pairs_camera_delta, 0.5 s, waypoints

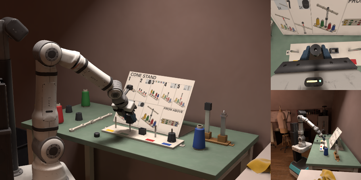R -25 144 1912, 31 66 69, 85 13 -51, 40. Base. Camera 655, 1 -97 -23

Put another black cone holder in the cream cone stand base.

position x=+1 y=+39 z=+9 rotation rx=+0.0 ry=+0.0 rz=+0.1 grip=-10 | base forward=+0 left=+0 turn_left=+0.0
